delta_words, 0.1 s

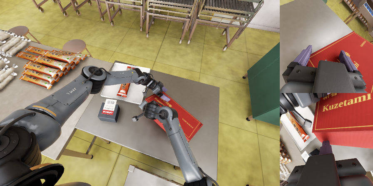R 29 731 319, -13 88 45, 69 41 -60, 0. L 188 772 440, 76 61 -21, 2 -34 -94, 94. Base. Head 43 60. Camera 1670, 0 86 51, 100 0 0

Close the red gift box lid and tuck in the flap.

R right 11 down 12 away 10 tipaway 0 open 5 L left 1 down 2 near 1 tipaway 0 B500500500
